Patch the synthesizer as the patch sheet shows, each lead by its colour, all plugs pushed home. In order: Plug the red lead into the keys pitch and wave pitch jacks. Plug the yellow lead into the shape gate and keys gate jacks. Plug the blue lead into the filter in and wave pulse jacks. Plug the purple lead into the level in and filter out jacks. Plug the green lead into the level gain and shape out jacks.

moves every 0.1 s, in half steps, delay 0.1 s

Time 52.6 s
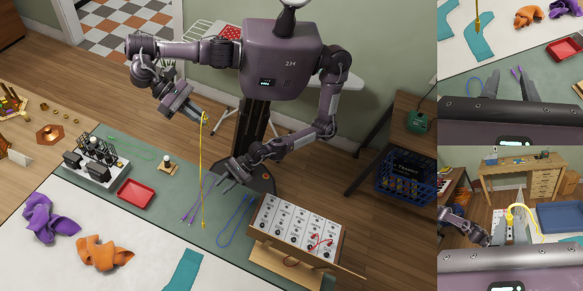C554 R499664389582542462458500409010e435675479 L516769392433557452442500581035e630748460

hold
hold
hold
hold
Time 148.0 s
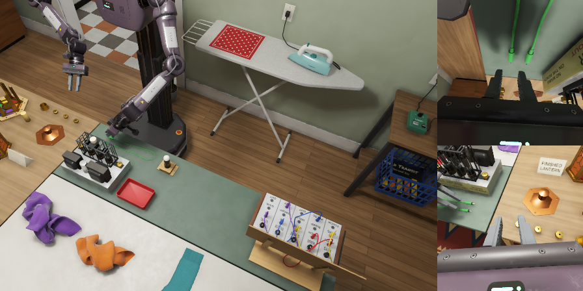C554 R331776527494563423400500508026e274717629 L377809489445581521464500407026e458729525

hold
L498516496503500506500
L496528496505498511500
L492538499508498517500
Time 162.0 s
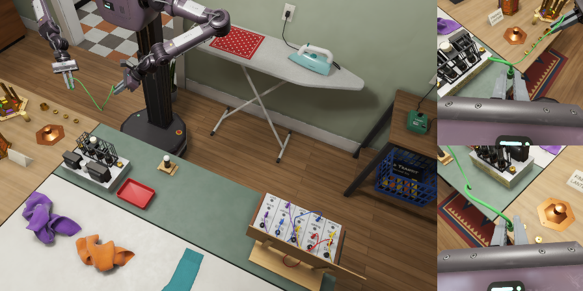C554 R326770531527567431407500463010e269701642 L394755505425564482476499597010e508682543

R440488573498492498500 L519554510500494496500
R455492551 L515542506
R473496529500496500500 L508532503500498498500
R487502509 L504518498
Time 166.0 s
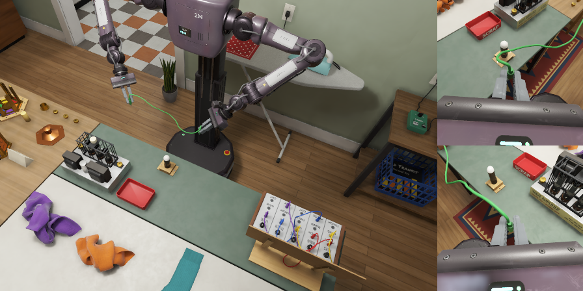C554 R415767499532566432410500457010e373683603 L500766461428566478472500596010e612683496

B501567500
B501567500
B501566500
B500565501
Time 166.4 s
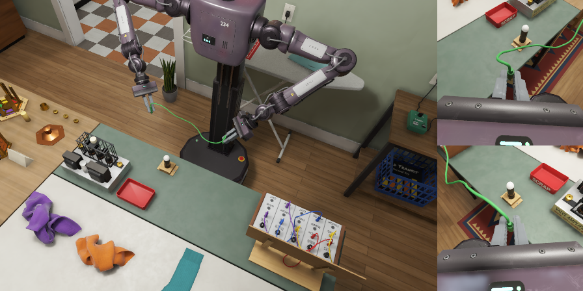C554 R442767487532566432410500457010e400683591 L527766449428566478471500596010e639683483

B500565501
L498504498 B501563501
B501562500
B500561500
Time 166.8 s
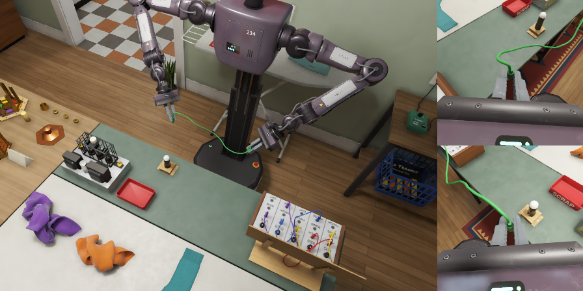C554 R468766474532566432410500457010e425683578 L553767437428566478471500596010e665683472

B500559500
B501556501
B501554501
B500552500
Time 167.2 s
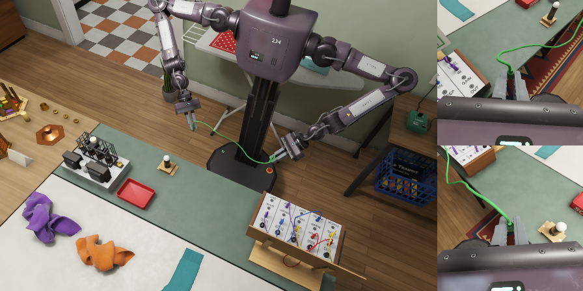C554 R492766464532566432410500457010e448683568 L577767426428566478471500596010e688683461

B500549500
B501546500
B501543501
B500540500
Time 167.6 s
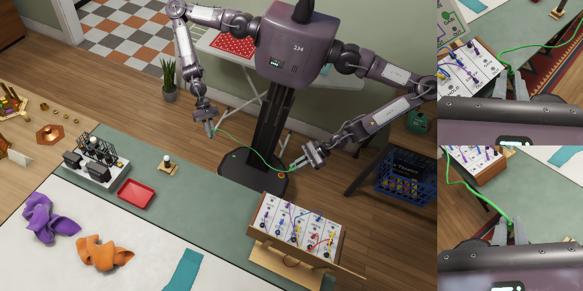C554 R511766455532566432410500457010e467683559 L597767417428566478471500596010e707683453

B500537500
B500534500
B500530501
B500526500
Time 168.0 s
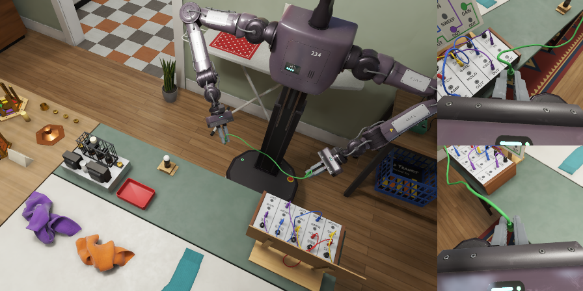C554 R526766448532566432410500457010e481683553 L612767410428566478471500596010e721683447

B501522500
B501518500
B500514500
B500510500
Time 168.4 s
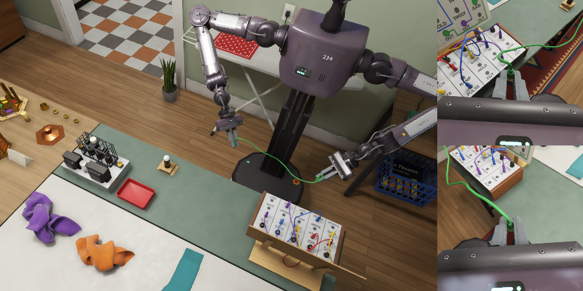C554 R535766444532566432410500457010e489683549 L620767406428566478471500596010e729683443

B500506500
hold
hold
hold
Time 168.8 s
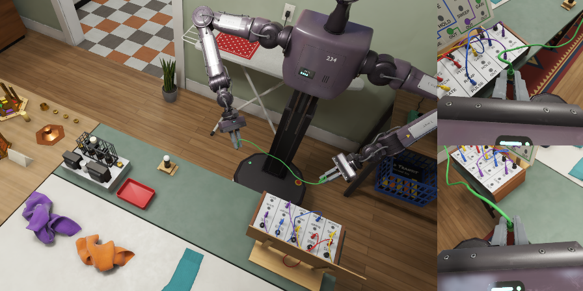C554 R537766443532566432410500457010e490683548 L622767406428566478471500596010e730683442

hold
hold
hold
R508506483 L495498489500496500500
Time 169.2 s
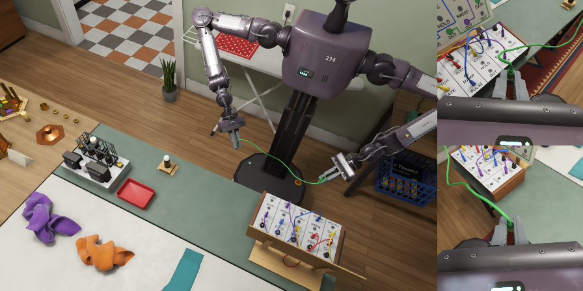C554 R536767443533566432410500457010e490683548 L622767406428566478471500596010e730683442

R519510468500502500500 L488492481502492498500
R534516444502502500500 L488494481502494498500
R548518422502504502500 L490498485500496498500
R556508407502504502500 L488498479500492498500
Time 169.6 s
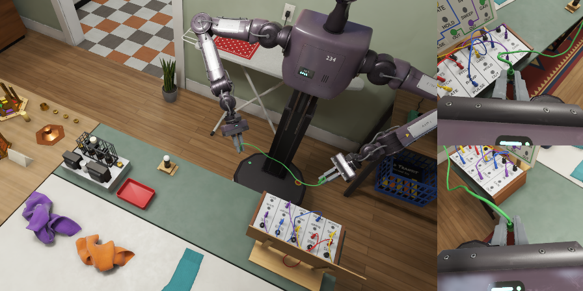C554 R542769435532566432409501458010e490698540 L620765403430567475467500594010e730685442

R560494405502504502500 L485496471502488498500
R560480405502506502500 L482498468502488498500
R558476409502506502500 L480502466502488498500
R555494411502504502500 L480510466502486498500
